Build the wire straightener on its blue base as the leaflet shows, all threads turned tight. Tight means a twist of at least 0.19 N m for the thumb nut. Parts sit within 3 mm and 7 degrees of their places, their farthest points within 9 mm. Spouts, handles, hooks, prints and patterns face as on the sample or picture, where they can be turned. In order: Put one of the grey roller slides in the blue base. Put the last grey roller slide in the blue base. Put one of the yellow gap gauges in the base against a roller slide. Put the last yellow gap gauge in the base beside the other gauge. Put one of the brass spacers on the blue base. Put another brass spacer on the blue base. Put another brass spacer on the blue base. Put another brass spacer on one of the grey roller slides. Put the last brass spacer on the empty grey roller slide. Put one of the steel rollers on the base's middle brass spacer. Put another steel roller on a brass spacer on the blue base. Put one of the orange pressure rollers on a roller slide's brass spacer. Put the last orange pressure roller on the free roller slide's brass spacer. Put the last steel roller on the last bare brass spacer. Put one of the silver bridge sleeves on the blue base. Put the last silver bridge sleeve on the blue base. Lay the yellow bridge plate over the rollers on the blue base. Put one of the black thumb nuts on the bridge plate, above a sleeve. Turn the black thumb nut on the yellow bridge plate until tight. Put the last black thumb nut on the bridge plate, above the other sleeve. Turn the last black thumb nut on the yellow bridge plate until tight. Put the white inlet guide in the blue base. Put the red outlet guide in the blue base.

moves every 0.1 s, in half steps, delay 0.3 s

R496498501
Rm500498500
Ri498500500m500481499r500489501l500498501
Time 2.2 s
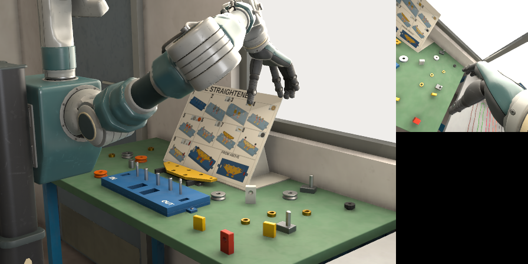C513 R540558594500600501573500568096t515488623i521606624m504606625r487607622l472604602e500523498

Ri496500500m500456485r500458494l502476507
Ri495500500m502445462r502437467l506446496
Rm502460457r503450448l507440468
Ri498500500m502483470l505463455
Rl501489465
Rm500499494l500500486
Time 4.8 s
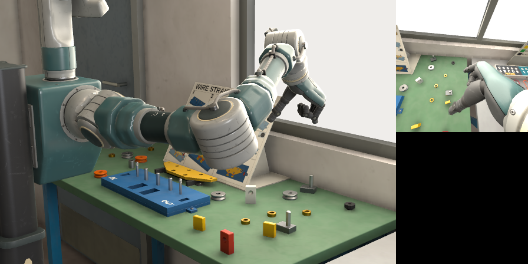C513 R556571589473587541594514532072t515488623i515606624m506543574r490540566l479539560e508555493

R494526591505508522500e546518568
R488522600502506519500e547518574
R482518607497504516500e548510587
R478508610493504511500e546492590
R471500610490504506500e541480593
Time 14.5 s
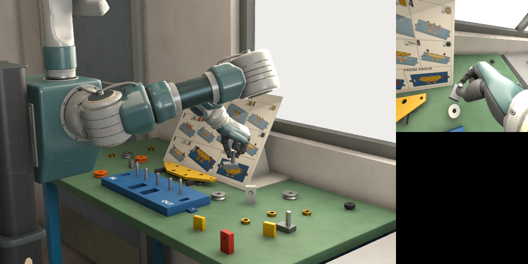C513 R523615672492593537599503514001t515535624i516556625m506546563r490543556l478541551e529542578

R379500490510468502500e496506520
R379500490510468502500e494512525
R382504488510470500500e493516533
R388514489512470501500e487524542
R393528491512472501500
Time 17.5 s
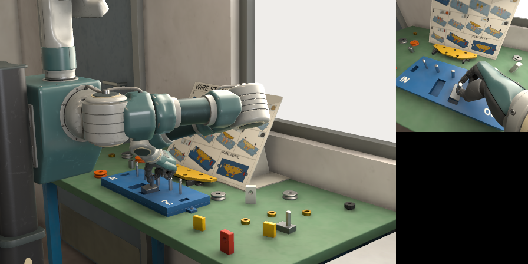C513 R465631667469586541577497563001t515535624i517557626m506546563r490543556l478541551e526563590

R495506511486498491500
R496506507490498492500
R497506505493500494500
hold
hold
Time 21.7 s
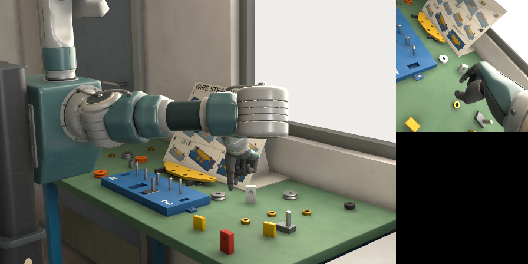C513 R525622625491599510537494593012t515527625i516566626m507544574r490541566l478539559e526553519

R586506437492478492500
R579514442493480492500
R552530460495486495500
R523538480497492497500
R503530497
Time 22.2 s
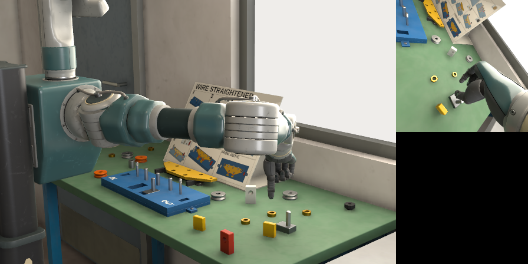C513 R548623608498600503519498598012t515527625i516566626m507544574r490541566l478539559e521557508

R496516499
hold
hold
hold
hold
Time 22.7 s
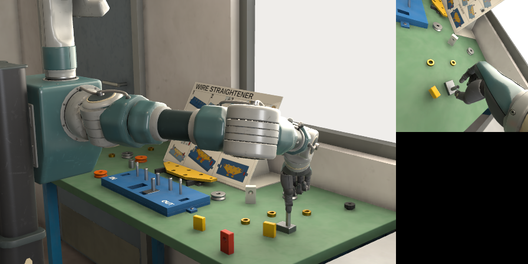C513 R556630603500600500512500599012t515527625i516566626m507544574r490541566l478539559e521559508

hold
R498506502
R499514504
R500524502
R498526502t500504500i500495500
R496522501t500506500i500493500
R496514501t500506500i500493500
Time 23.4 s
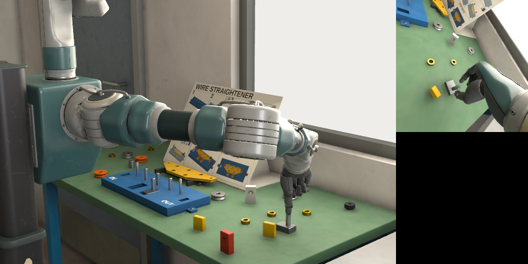C513 R556631603500600500512500599012t515527625i516566626m507544574r490541566l478539559e521559508

Rt500506500i501492500
Rt500505500i501493500
Rt500503499i501495498
Rt501510496i502489495m500500499r500500498l501500499
Rt501517494i502484493m500500497r500500497l501500497
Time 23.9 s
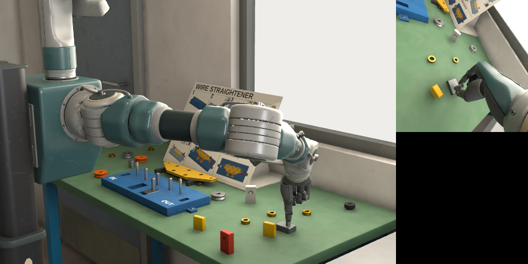C513 R556636603500600500512500599002t515534625i516559627m507544574r490541566l478539559e522559510

Rt502518493i503482492
Ri503482493m500500497r500500497l501500497
Rm500500497r500500497
Rm500500497r500500497l500500498
hold
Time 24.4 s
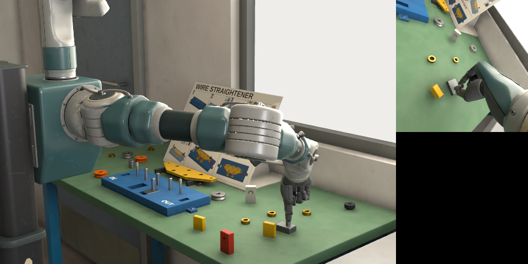C513 R556636603500600500512500599000t515535624i516556626m507544572r490541564l479540557e522560510

Rm500500497r500500497l500500498
hold
Rm500500497r500501497l500501498
hold
Rm500500497l500501499
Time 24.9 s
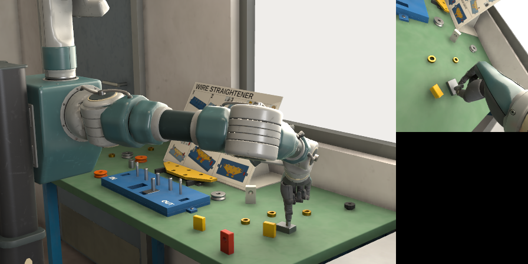C513 R556636603500600500512500599000t515535624i516556626m507544567r490540559l479540554e522560510

Rm500501498r499501499l500501499
hold
hold
R496482499i503483493r500502499
R496462501
R490430506500496498500
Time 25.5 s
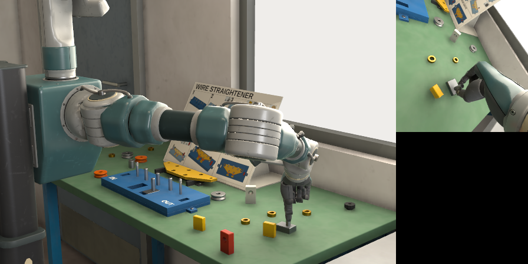C513 R556636603500600500512500599001t515535624i516556626m507545563r490542556l478541551e522560510

R481406512500492498500e492484490
R464400525498486498500e498476500
R446410539496480499500
R426436555496472499500
R416458563496468499500
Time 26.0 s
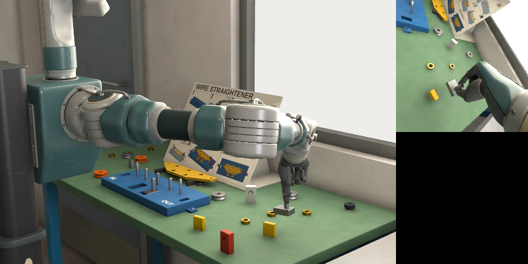C513 R554624604500600500510500600001t515535624i516556626m507545563r490543556l478541551e521558507

R407480567497466497500
R405492569497464497500e527472563
R402498571496464499500e528470578
R405498569496464499500e526474586
R405498569496464499500e523478591
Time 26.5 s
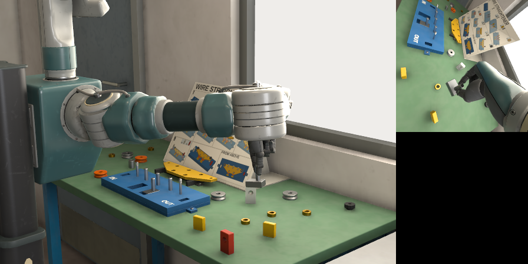C513 R535610619503600497483503599001t515535624i516556626m507545563r490543556l478541551e525552516

R405498569496464499500e519482598
R405498569494464499500e514482603
R405498569494464499500e509486608
R407498569496464499500e502490609
R405498569496464501500e496496612
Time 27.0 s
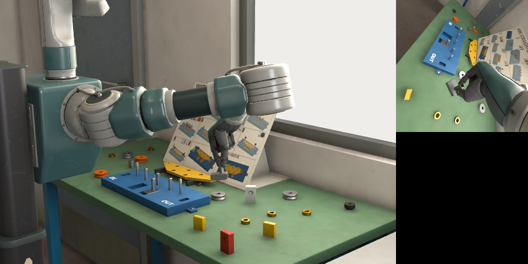C513 R512610637506600494453508588001t515535624i516556626m507545563r490543556l478541551e531545538

R407498569496464501500e487498616
R405498569494464501500e477500620
R405498569494464501500e472508617
R405498569494464501500e464514617
R405500569494464501500e454516617
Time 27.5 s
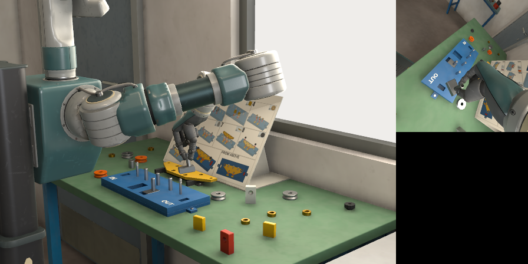C513 R489610655508599491428512568001t515535624i516556626m507545563r490543556l478541551e531542567

R407502569494464501500e444520615
R407508569494464501500e434528614
R410518566494466501500e430538605
R425546553496474501500e435546588
R447570535496482501500e449550562
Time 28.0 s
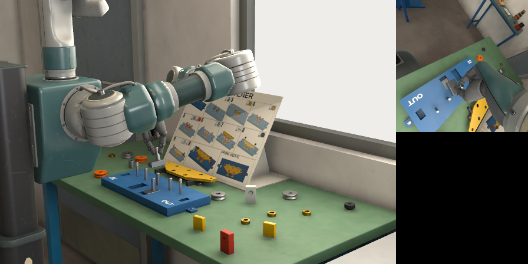C513 R466610673511599488410515541001t515535624i516556626m507545563r490543556l478541551e521544597

R474574517498490502500t503517494
R491558504
R500534498
R500514498
R498502500
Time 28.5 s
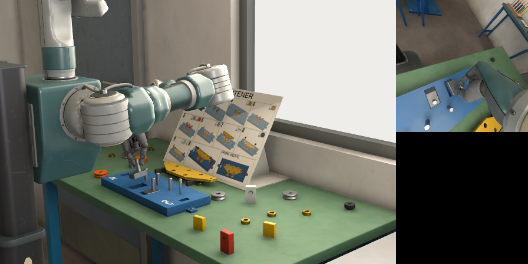C513 R452624683513598486404516524001t515535624i516556626m507545563r490543556l478541551e507555617

R498500500
hold
hold
hold
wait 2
R499498496
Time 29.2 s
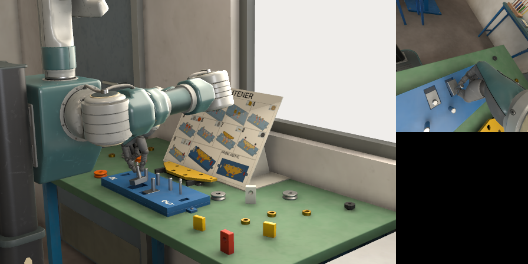C513 R452627683512598486404516524001t515535624i516556626m507545563r490543556l478541551e507558617

hold
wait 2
R500502500498504498500
R500504500498506498500
R498504500498506500500
R498504500498506500500
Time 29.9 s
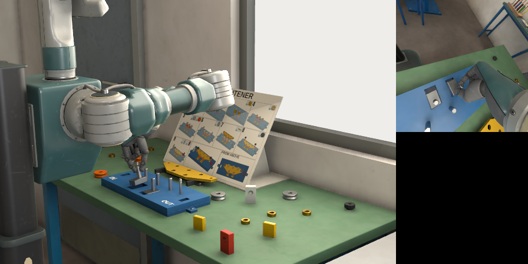C513 R452627682513598486404516524001t515535624i516556626m507545563r490543556l478541551e507558617

R498508500
R498510500
R496508501
R495502503
R493500505e497518503
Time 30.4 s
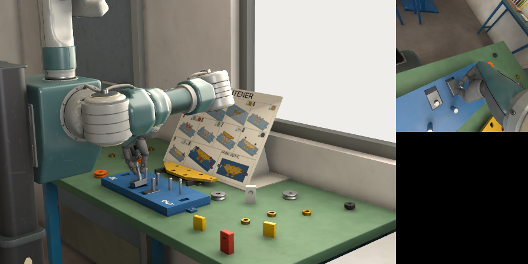C513 R453629683513598484406517528001t515535624i516556626m507545563r490543556l478541551e507558617

R493498505e497520505
hold
R498500500
R500502498503500503500
R503506497507500508500e516542485
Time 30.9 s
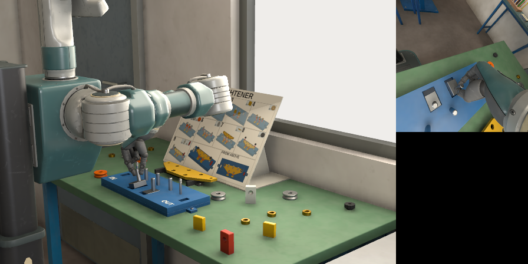C513 R452630684513598484406517528001t515535624i516556626m507545563r490543556l478541551e507561617

R508506493510500510500
R512508492512500513500
R511506494513500513500t504517494
R510508494512500511500
R507508495510500508500
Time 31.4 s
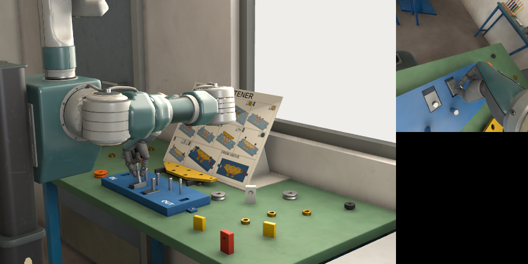C513 R453632683508599489405511529001t515535624i516556626m507545563r490543556l478541551e509567615

R503506497507500506500
R500504498
hold
hold
hold
